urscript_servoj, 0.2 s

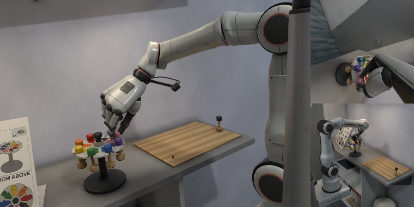R joints -10 -6 109 24 77 -146, 516 232 165, 44 15 -89, -33 94 -1, 6, tips 21 48 177, 22 87 178, 9 64 89, -14 61 79, -31 60 72. Torso joints 375. Base. Camera -257 548 469, 82 -51 -26, -55 -83 -10
servoj([-0.1804, -0.1046, 1.9000, 0.4225, 1.3379, -2.5484])
rq_move(243)
set_thumb([0.021, 0.048, 0.177])
set_index([0.022, 0.087, 0.178])
set_middle([0.009, 0.064, 0.089])
set_ring([-0.014, 0.061, 0.079])
set_little([-0.031, 0.060, 0.072])
set_torso([0.375])
set_base([0.000, 0.000, 0.0000])

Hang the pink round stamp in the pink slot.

servoj([-0.2100, -0.1565, 1.9519, 0.4465, 1.2350, -2.4282])
rq_move(255)
set_thumb([0.023, 0.068, 0.171])
set_index([0.025, 0.067, 0.172])
set_ring([-0.015, 0.061, 0.080])
set_little([-0.031, 0.059, 0.072])
set_base([0.000, 0.000, 0.0003])
